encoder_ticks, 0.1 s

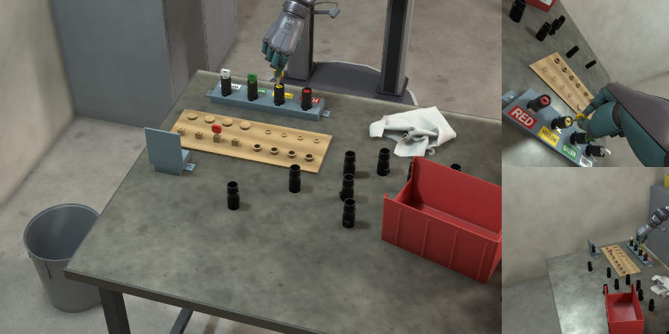R joints -5 79 76 -24 -44 14, 706 9 107, 1 -26 -97, 100 -4 2, 0, tips 16 45 122, 16 60 122, 7 35 74, -8 29 64, -17 31 57. Torso joints 676. Base. Camera 2237 465 1192, -71 -25 -66, -31 95 -3
1990,2948,76,1779,1545,2210,0,16,45,122,16,60,122,7,35,74,-8,29,64,-17,31,57,676,0,0,2048

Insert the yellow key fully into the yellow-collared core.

1990,2945,76,1778,1548,2211,0,17,65,112,19,46,118,7,34,72,-8,28,63,-17,31,57,676,0,0,2048
